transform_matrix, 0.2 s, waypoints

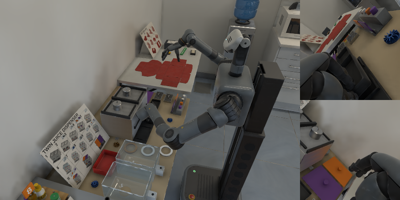R 449 -431 377, 8 2 -100, 98 17 9, 96, tips 17 -13 122, 29 106 123, 6 107 125, -18 107 121. L 541 -96 47, 15 -24 -96, 13 97 -22, 0, tips 17 -40 123, 24 -54 125, 6 -53 124, -13 -42 57. Base. Camera 246 1094 1115, 19 -79 -59, -97 -24 1
right matrix: -0.173 0.981 0.085 0.449 0.985 0.172 0.016 -0.431 0.001 0.086 -0.996 0.377; gripper: 0.096; thumb: 0.017 -0.013 0.122; index: 0.029 0.106 0.123; middle: 0.006 0.107 0.125; ring: -0.018 0.107 0.121
left matrix: -0.980 0.130 0.151 0.541 0.091 0.966 -0.240 -0.096 -0.177 -0.222 -0.959 0.047; gripper: 0.000; thumb: 0.017 -0.040 0.123; index: 0.024 -0.054 0.125; middle: 0.006 -0.053 0.124; ring: -0.013 -0.042 0.057
base: 0.000 0.000 0.000

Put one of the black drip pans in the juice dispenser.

right matrix: -0.171 0.982 0.083 0.449 0.985 0.170 0.016 -0.431 0.002 0.085 -0.996 0.377
left matrix: -0.980 0.130 0.152 0.544 0.092 0.968 -0.233 -0.097 -0.177 -0.215 -0.960 0.036; thumb: 0.019 -0.058 0.116; index: 0.023 -0.043 0.121; middle: 0.006 -0.045 0.120; ring: -0.013 -0.041 0.058
